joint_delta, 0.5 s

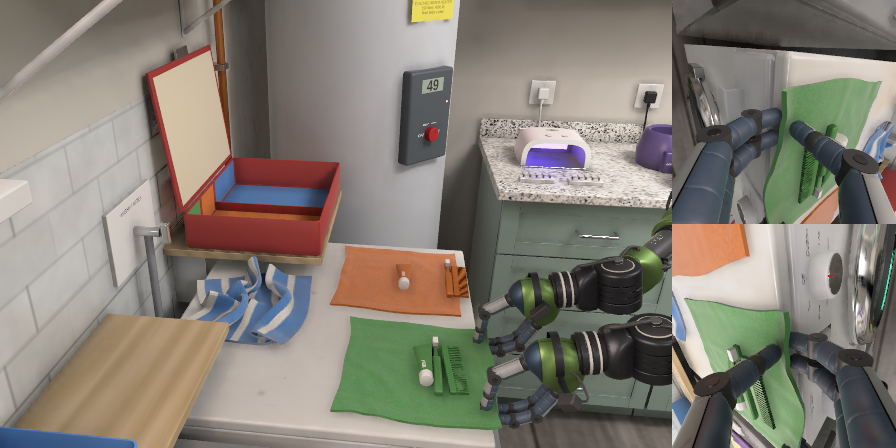R joints -47 -29 113 -81 -47 -91, 403 -85 11, 63 0 -78, -78 1 -63, 5, tips 0 -11 146, 12 11 147, -12 11 147. L joints -47 -29 112 -81 -46 -91, 404 84 10, 63 0 -78, 78 0 63, 7, tips 0 14 145, 12 -10 147, -12 -10 147. Torso joints 670. Base. Camera 561 791 628, 11 -90 -42, -99 -13 1

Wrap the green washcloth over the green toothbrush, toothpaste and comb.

R501501497489501508495t500507500i500491500m500491500 L501500500493501504493t500490500i500503500m500503500 B500500500
